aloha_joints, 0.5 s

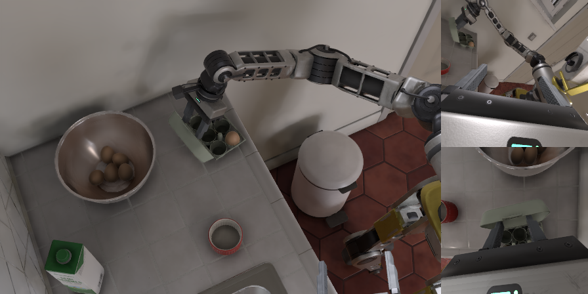R joints 61 53 -34 72 -112 88 -15, 578 -417 124, 41 15 -90, 35 -94 0, 48. L joints 71 33 -29 93 -46 89 -13, 382 77 370, -35 -90 -27, -88 22 42, 110. Torso joints 437. Camera 662 256 1345, -10 -44 -89, -96 27 -2
[1.243, 0.584, -0.513, 1.621, -0.799, 1.558, -0.219, 1.00, 1.068, 0.921, -0.586, 1.256, -1.949, 1.545, -0.253, 0.43, 0.437]

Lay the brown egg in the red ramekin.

[1.243, 0.584, -0.513, 1.621, -0.799, 1.558, -0.219, 1.00, 0.964, 1.011, -0.549, 1.395, -1.929, 1.504, -0.122, 0.49, 0.437]
